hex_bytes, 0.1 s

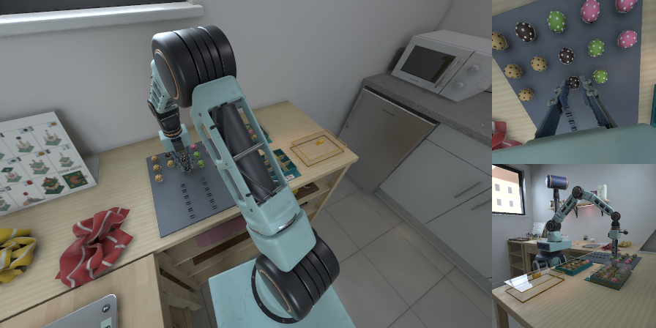R -253 582 503, 1 100 1, 89 -1 45, 27. Base. Camera 626, 0 75 66, 100 0 0

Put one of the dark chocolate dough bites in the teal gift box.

7FE816780800800800D09800800800
